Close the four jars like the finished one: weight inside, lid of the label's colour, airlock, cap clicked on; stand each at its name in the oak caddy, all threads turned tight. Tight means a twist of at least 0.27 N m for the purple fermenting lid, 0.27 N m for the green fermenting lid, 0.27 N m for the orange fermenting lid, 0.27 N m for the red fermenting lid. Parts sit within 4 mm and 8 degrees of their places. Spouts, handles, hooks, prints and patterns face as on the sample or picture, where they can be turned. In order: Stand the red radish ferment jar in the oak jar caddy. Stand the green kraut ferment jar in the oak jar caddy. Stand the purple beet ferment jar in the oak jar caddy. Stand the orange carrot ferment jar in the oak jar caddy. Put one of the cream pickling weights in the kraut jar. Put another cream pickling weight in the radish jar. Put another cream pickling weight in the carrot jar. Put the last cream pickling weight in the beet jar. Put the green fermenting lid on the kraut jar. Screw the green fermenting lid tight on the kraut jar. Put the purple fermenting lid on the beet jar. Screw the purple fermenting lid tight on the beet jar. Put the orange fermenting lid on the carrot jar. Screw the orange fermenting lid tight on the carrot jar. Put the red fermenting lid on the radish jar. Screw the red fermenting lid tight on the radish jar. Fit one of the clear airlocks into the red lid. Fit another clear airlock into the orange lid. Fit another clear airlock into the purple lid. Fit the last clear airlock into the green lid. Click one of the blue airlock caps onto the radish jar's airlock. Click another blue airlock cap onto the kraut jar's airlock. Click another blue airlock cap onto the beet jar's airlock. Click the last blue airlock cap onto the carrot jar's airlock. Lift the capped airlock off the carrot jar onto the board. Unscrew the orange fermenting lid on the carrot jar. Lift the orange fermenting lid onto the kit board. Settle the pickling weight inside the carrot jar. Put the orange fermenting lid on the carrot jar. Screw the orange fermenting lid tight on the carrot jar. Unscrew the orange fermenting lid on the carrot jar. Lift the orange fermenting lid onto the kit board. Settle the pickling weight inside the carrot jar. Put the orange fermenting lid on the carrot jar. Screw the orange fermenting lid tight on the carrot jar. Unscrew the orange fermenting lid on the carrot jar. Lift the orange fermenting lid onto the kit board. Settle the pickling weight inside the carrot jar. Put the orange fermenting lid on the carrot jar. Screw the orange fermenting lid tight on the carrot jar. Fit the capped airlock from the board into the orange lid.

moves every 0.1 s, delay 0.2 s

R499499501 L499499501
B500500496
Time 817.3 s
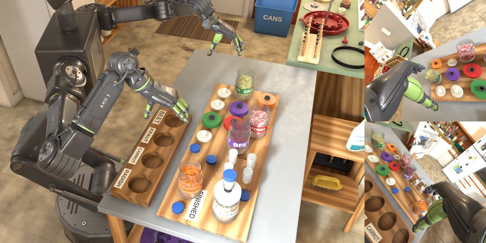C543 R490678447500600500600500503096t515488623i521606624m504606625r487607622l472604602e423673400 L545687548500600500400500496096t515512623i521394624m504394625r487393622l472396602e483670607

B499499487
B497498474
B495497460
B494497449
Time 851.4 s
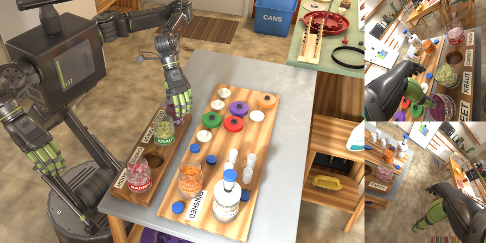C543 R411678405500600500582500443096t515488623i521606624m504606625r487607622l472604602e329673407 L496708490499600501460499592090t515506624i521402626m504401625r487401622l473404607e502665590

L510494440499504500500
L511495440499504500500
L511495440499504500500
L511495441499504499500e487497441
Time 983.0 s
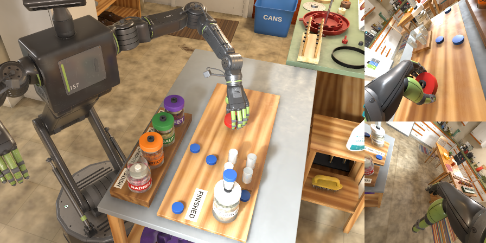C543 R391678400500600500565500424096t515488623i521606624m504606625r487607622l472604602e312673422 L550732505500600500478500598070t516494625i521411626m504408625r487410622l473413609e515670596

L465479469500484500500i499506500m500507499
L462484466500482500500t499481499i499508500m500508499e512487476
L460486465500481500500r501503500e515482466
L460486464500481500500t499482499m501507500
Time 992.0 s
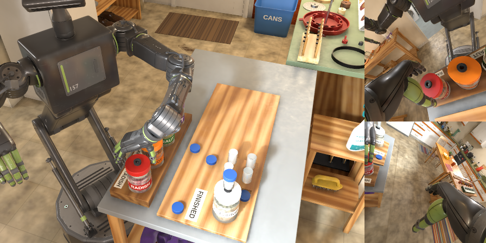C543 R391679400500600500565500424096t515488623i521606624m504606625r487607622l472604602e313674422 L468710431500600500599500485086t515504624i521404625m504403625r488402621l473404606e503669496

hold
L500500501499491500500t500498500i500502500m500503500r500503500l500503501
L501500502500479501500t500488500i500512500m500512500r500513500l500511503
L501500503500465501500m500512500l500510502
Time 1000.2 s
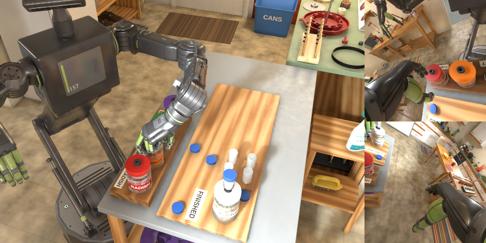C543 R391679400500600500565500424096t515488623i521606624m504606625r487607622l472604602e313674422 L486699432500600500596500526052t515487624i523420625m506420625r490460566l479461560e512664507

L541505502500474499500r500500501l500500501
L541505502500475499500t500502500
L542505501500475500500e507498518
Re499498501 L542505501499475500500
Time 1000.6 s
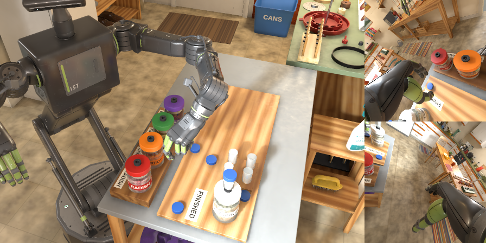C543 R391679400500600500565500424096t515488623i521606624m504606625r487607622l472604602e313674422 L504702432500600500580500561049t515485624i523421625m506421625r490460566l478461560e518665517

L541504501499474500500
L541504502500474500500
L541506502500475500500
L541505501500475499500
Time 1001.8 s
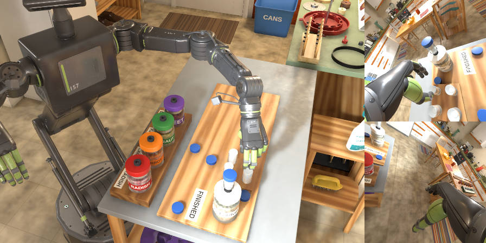C543 R391678400500600500565500424096t515488623i521606624m504606625r487607622l472604602e312673422 L555713432500600500484500599049t515485624i523421625m506421625r490460566l478461560e521666525

L500507501
L500502502
hold
hold
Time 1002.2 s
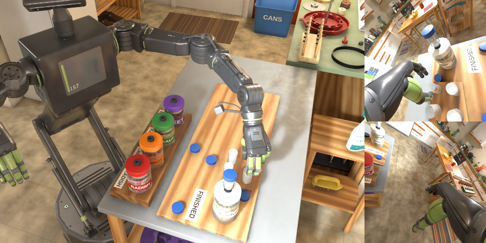C543 R391678400500600500565500424096t515488623i521606624m504606625r487607622l472604602e312673422 L556718432500600500482500598049t515485624i523421625m506421625r490460566l478461560e521668524

L502505503
L504511505
L504515505
L502517503
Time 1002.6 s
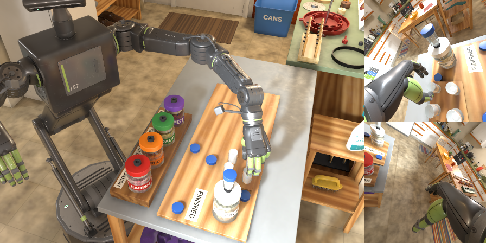C543 R391678400500600500565500424096t515488623i521606624m504606625r487607622l472604602e313673422 L557720433500600500482500598049t515485624i523421625m506421625r490460566l478461560e522669525

L500517502
L499515501
L500508501
hold
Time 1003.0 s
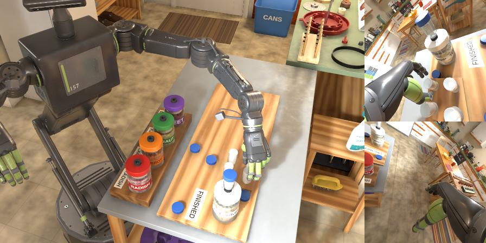C543 R391678400500600500565500424096t515488623i521606624m504606625r487607622l472604602e313673422 L557728434500600500482500598049t515485624i523421625m506421625r490460566l478461560e522673525

hold
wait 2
Lt500494500i500506500m500506500
Lt500488500i500512500m500512500
Lt500488500i500512500m500512500
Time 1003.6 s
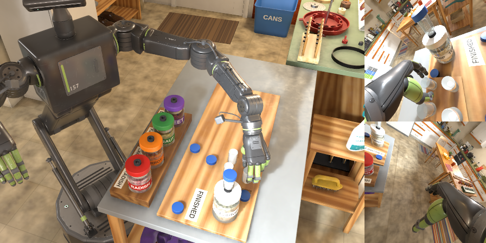C543 R391678400500600500565500424096t515488623i521606624m504606625r487607622l472604602e312673422 L557729434500600500482500598049t515485624i523421625m506421625r490460566l478461560e522674525

Lt500499500i500501500m500501500
Lt501494499i500503499m500502499r500500499l501500499
Lt501488497i499506498m500505498r500500497l501500497
L499497501t502483496i499509498m500509498
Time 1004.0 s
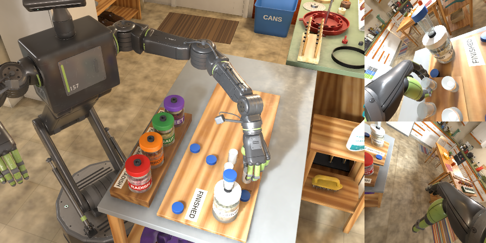C543 R391678400500600500565500424096t515488623i521606624m504606625r487607622l472604602e312673422 L557729434500600500482500598029t515475624i524431626m506431625r490460566l478461560e522674525

L499485501t501485496i499509498m500508498r500500497l501500497
L499471502r500500497l501500497
L493458502t501485496r500500497e501476505
L483451502r500500497l500500498e502472507
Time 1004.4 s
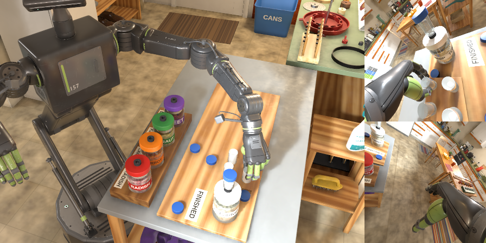C543 R391679400500600500565500424096t515488623i521606624m504606625r487607622l472604602e312673422 L557727434500600500482500598025t515473624i523432625m506433625r490460563l479461557e522673525

L470456501r500500497l500500498e502474511
L458467501500499500500e501475514
L448477501e501480512
L442482500500500500500r500499498l500499499e499482509
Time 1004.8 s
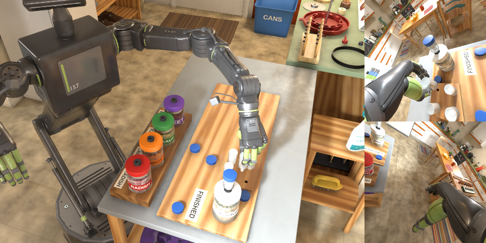C543 R391678400500600500565500424096t515488623i521606624m504606625r487607622l472604602e312673423 L550709434500600500482500598025t515473624i524433625m506433625r490460559l479461554e523662529

L440484500e497481503
L439486501
L439486501r499499499l500499499
L439486501
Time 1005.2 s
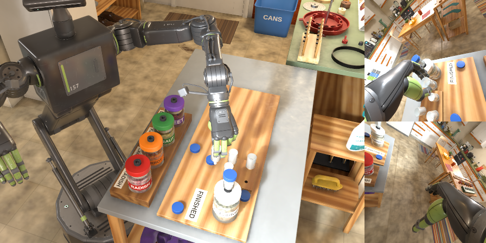C543 R391679400500600500565500424096t515488623i521606624m504606625r487607622l472604602e313674422 L527701433501600500481500598025t515473624i524433625m506433625r491460557l479460552e522653533

L440485501
L439485500r500498499l500499499e487479483
L441486500e484478481
L442486501e482479479
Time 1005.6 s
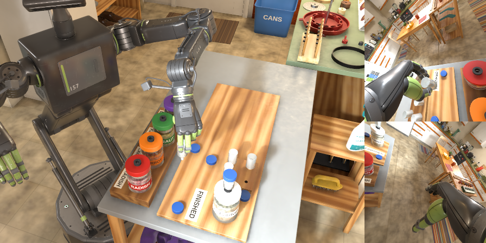C543 R391679400500600500565500424096t515488623i521606624m504606625r487607622l472604602e313674422 L500695433500600500481500598025t515473624i524433625m506433625r490459556l478459551e519646530

L451488501
L462492502
L476501502
L486507501
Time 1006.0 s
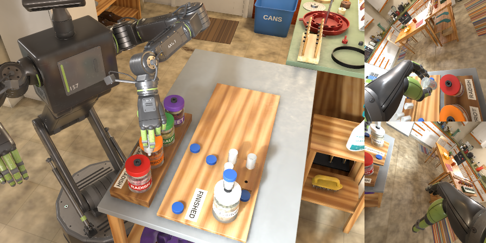C543 R391679400500600500565500424096t515488623i521606624m504606625r487607622l472604602e313673422 L476689432500600500481500598025t515473624i524433625m506433625r490457556l478458550e512637522

L494508501
L498505501
L500502502
hold
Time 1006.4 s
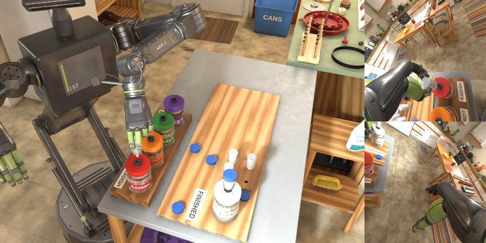C543 R391679400500600500565500424096t515488623i521606624m504606625r487607622l472604602e313673422 L468691432500600500481500598025t515473624i524433625m506433625r490457556l478458550e510637518

hold
hold
L500506499
L499513498
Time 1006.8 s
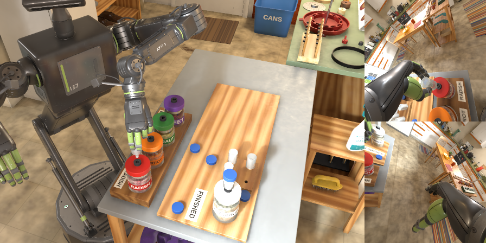C543 R391679400500600500565500424096t515488623i521606624m504606625r487607622l472604602e313673422 L468692432500600500482500598025t515473624i524433625m506433625r490457556l478458550e510637518

L499514499
L499510501
L500505502
hold
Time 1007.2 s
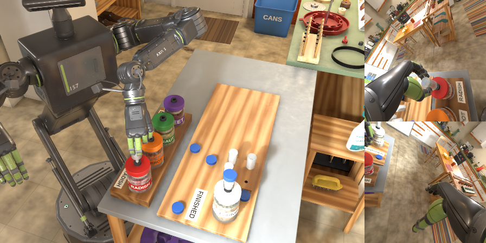C543 R391679400500600500565500424096t515488623i521606624m504606625r487607622l472604602e313673422 L468697431500600500481500598025t515473624i524433625m506433625r490457556l478458550e510639516

hold
hold
L500500501t501492498i500504499m500504499
L500498502t500499500i500500501m500501500
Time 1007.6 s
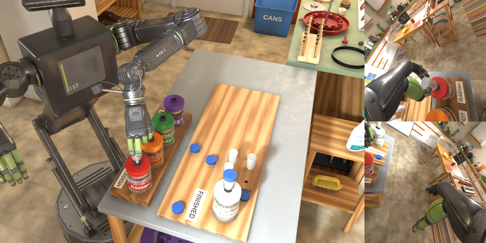C543 R391679400500600500565500424096t515488623i521606624m504606625r487607622l472604602e313673422 L468697431500600499482501598025t515473624i524433625m506433625r490457556l478458550e510640516

L500491502t500502500i500498500m500498500
L500484502t500504500i500496500m500496500e496490502
L500480501t500511500i500490500m500489500r500501502l500501501
L500482503i500491500r500503503l501502505
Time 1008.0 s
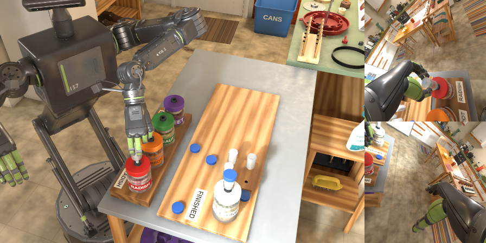C543 R391679400500600500565500424096t515488623i521606624m504606625r487607622l472604602e313673422 L468694431500600500481500598030t515475624i524430625m506431625r490457556l478458550e510638517

L498488509m500494500r500502506l500501504
L498494516r500501504l501502504
L497499519l501501504
L497502518r500500502l501501504
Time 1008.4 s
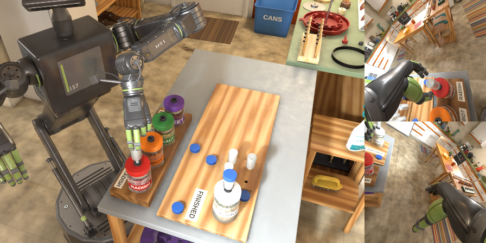C543 R391679400500600500565500424096t515488623i521606624m504606625r487607622l472604602e313673422 L467689433500600500482500598048t515485624i524422625m506421625r490460560l478460555e510636518

L498505512r500500502
L499508505r500500502
L500511502r500500502l500500501
L500513502r500500502
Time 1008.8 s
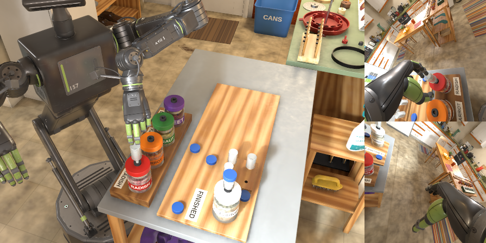C543 R391678400500600500565500424096t515488623i521606624m504606625r487607622l472604602e313673422 L466691439500600500481500598049t515485624i524421625m506421625r490460563l479461559e511635522

L500515503r500500502
L500518503e499504496
L501521502m501498501
L501521502
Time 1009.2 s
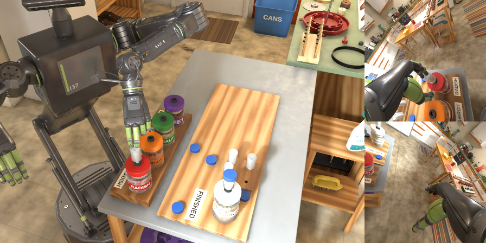C543 R391678400500600500565500424096t515488623i521606624m504606625r487607622l472604602e313673422 L466695439500600498482502598048t515485624i524422625m506423624r490460565l479461559e512637522

L501520503i500498501m501497502
hold
Lm501496503
L501519503i500497501
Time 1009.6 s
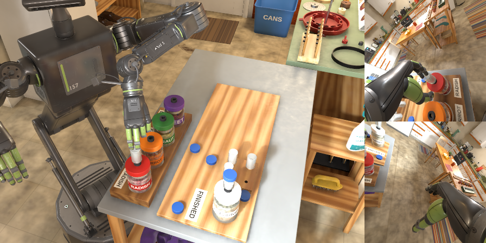C543 R391678401500600500565500424096t515488623i521606624m504606625r487607622l472604602e313674422 L466696438501600495481505598048t515485624i524422624m506423624r490460566l479461559e512638522

Lm501495503
L501520503i500497501
L501521503i500497501
Li500497502m501494504
hold
L501521502507500501500i500496502m502494504
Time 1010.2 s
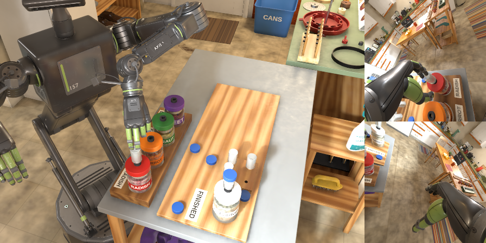C543 R391678401500600500565500424096t515488623i521606624m504606625r487607622l472604602e313674422 L466696439501600494481506598048t515485624i524422625m506423624r490460566l479461559e512638522

L501522502
L501521502m502494503
L501514502
L501505502m502494503
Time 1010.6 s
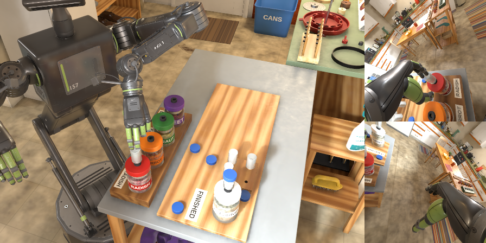C543 R391678401500600500565500424096t515488623i521606624m504606625r487607622l472604602e313674422 L466696439501600493481507598048t515485624i524422626m506422625r490460566l479461559e512638522

L501499501i499497500
L501493501
L504485502i500502499
L508480502501499500500m499501499
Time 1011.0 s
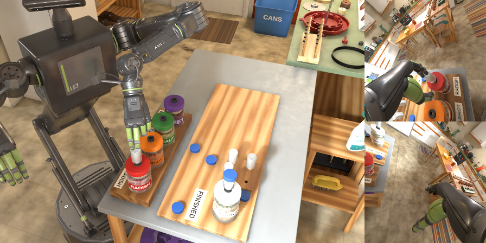C543 R391679400500600500565500424096t515488623i521606624m504606625r487607622l472604602e313674422 L466695439501600498481503598051t515485624i524418627m507420627r490460566l479461559e512637522

L517488502500497500500i501502499m499504497e502496508
L527500502500496500500m499504497e506502510
L539510500500495500500i500501500m499503499e511510513
L548515500500494500500e513515515
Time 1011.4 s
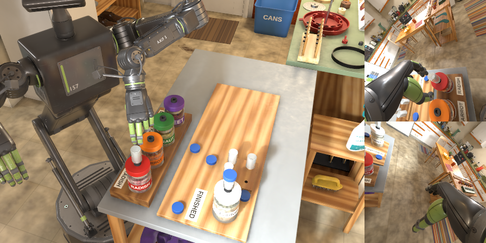C543 R391678400500600500565500424096t515488623i521606624m504606625r487607622l472604602e313674422 L470690439501600499480501598051t515485624i524421626m507418627r490460566l479461559e512635524

L552517500500493500500e513517514
L553518500500493500500e512517514
L554518500500493500500e511517513
L555518500500492500500e509516511
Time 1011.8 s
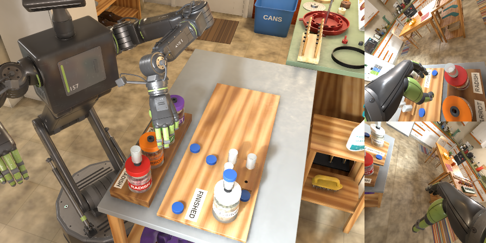C543 R391679400500600500565500424096t515488623i521606624m504606625r487607622l472604602e313674422 L489696439500600500471500596049t515485624i524421626m506421626r490460566l479461559e517641531

L555518500499492500500e507514508
L554519501499493500500
L553518501500493500500
L552517500500493499500
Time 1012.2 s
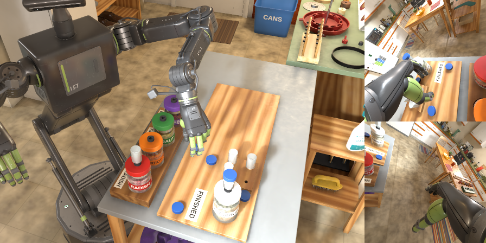C543 R391678400500600500565500424096t515488623i521606624m504606625r487607622l472604602e313673422 L513704438500600500460500592049t515485624i524422626m506421626r490460566l479461559e521648535

L544515500499494499500
L534514500499495500500
L522514501500497500500
L511513501500498499500
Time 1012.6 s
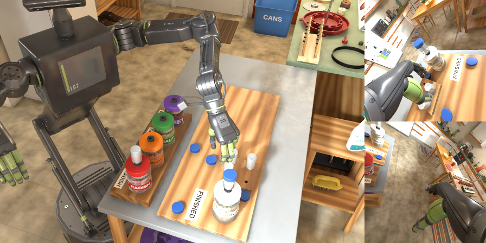C543 R391678400500600500565500424096t515488623i521606624m504606625r487607622l472604602e313673422 L535712438500600500452500588049t515485624i524422626m506421626r490460566l479461559e523654536

L504510501
L501505501
L500502501
hold
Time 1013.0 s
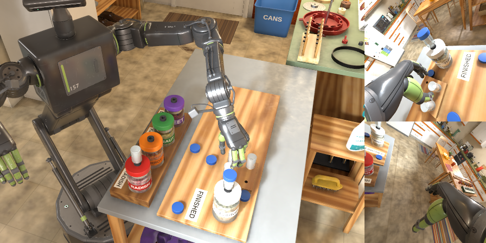C543 R391678400500600500565500424096t515488623i521606624m504606625r487607622l472604602e313673422 L541718438500600500449500586049t515485624i524422626m506421626r490460566l479461559e524658535

hold
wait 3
L499498501
hold
hold
